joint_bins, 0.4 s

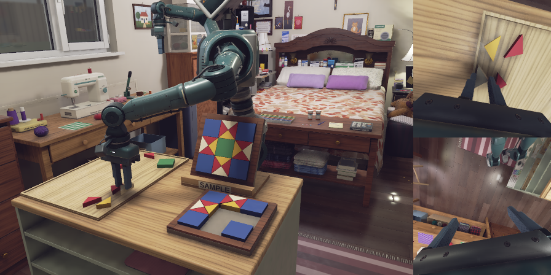R joints -8 122 32 111 -52 97 -145, 343 -330 380, 0 0 -100, 0 100 0, 110. L joints 45 80 -59 82 -96 76 59, 401 546 48, 0 0 -100, 85 -53 0, 27. Torso joints 458. Base. Camera 181 1415 461, -3 -95 -31, -100 4 -3

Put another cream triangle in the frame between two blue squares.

128 128 128 128 128 128 128 255 110 181 119 153 162 102 108 49 128 128 128 128
